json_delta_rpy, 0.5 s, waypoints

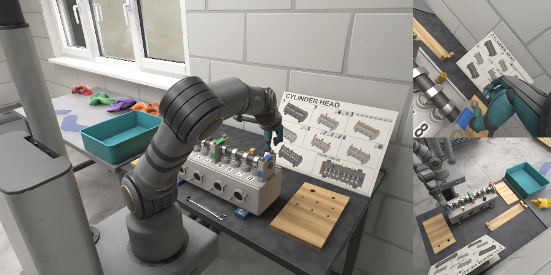R 469 -76 993, 0 0 -100, 100 4 0, 16, tips 14 19 90, 14 59 91, 5 37 62. Base. Camera -247 -466 1433, 66 61 -44, 66 -75 -5

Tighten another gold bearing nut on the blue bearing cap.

{"arm": {"position": {"x": -0.1, "y": 0.0, "z": -3.9}, "rotation": {"roll": 0.0, "pitch": -0.1, "yaw": 0.2}, "grip": 0.21, "thumb": {"thumb_x": 0.0, "thumb_y": -0.2, "thumb_z": 0.0}, "index": {"index_x": 0.0, "index_y": 0.1, "index_z": 0.0}, "middle": {"middle_x": 0.0, "middle_y": 0.0, "middle_z": 0.1}}, "base": {"forward": 0.0, "left": -0.1, "turn_left": 0.0}}
